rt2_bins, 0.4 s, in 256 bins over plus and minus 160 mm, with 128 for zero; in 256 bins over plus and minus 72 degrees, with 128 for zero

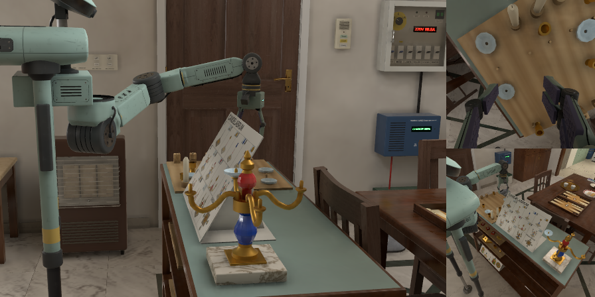R 772 194 161, -1 -1 -100, -81 58 0, 70. Base. Camera 139 -1622 515, 28 94 -21, 96 -28 2

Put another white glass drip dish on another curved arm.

0 178 149 86 128 128 128 107 128 128 128
